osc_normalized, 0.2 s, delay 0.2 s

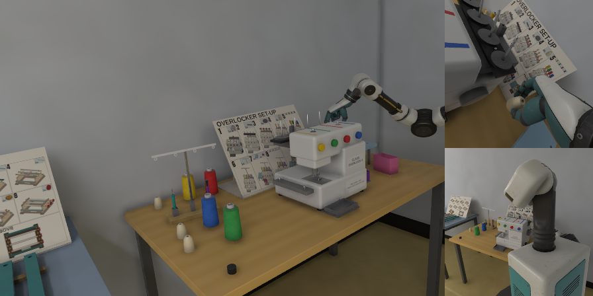R 547 -531 942, 1 -1 -100, 89 -45 1, 23, tips 15 29 124, 24 68 125, 6 67 125, -10 43 56, -22 42 50. Base. Camera 1133 905 1277, -4 -97 -25, -99 7 -10

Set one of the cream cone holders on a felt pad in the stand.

[0.142, 0.060, 0.261, 0.001, -0.002, -0.016, 0.83, 0.000, 0.000, 0.000, 0.000, 0.000, 0.000, 0.000, 0.000, 0.000, 0.000, 0.000, 0.000, 0.000, 0.000, 0.000, 0.000, 0.000, 0.000]
